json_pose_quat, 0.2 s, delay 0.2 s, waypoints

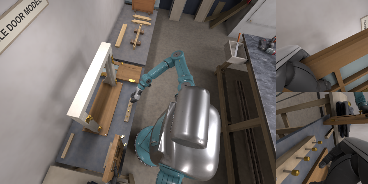R 395 -208 125, 57 15 -81, -24 97 1, 21, tips 15 22 125, 15 71 125, 6 43 74. L 323 268 307, 12 -94 30, -99 -11 5, 0, tips 15 -40 124, 21 -52 125, 6 -52 125. Base. Camera 269 191 1098, 9 -44 -89, -94 -34 7
{"right": {"position": [0.395, -0.208, 0.125], "rotation": [0.304, -0.114, 0.945, 0.041], "gripper": 0.021, "thumb": [0.015, 0.022, 0.125], "index": [0.015, 0.071, 0.125], "middle": [0.006, 0.043, 0.074]}, "left": {"position": [0.323, 0.268, 0.307], "rotation": [0.550, 0.454, -0.377, 0.592], "gripper": 0.000, "thumb": [0.015, -0.040, 0.124], "index": [0.021, -0.052, 0.125], "middle": [0.006, -0.052, 0.125]}, "base": [0.000, 0.000, 0.000]}

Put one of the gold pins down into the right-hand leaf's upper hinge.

{"right": {"position": [0.395, -0.210, 0.111], "rotation": [0.305, -0.115, 0.945, 0.039], "index": [0.015, 0.072, 0.126]}, "left": {"position": [0.381, 0.225, 0.347], "rotation": [0.570, 0.401, -0.389, 0.602], "gripper": 0.001, "thumb": [0.022, -0.075, 0.104], "index": [0.018, -0.027, 0.112], "middle": [0.005, -0.039, 0.118]}}
